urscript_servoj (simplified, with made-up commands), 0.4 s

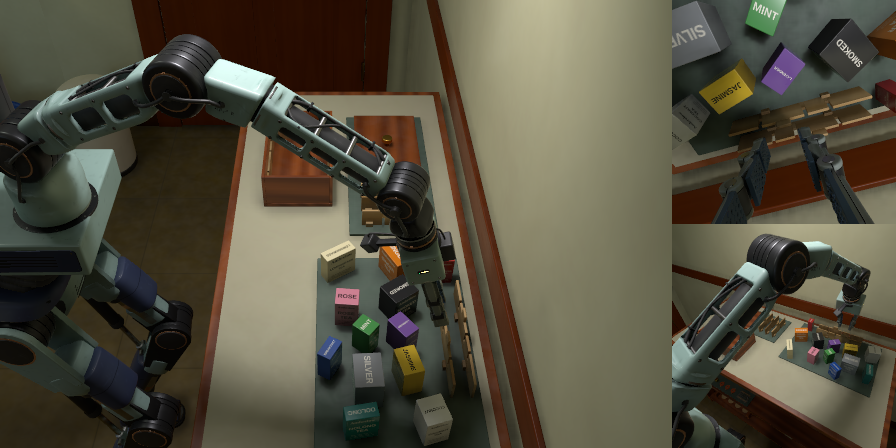R joints 16 54 -1 64 8 46 -21, 721 -185 156, 29 0 -96, 1 100 1, 36. Torso joints 369. Base. Camera 528 -906 1077, 1 71 -71, 100 -1 1
servoj([0.2877, 0.9458, -0.0160, 1.1104, 0.1400, 0.8098, -0.3619])
rq_move(188)
set_torso([0.369])
set_base([0.000, 0.000, 0.0000])

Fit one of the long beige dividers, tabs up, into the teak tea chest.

servoj([0.2813, 1.0682, -0.0151, 1.0055, 0.1383, 0.7681, -0.3580])
set_base([0.000, 0.000, -0.0001])
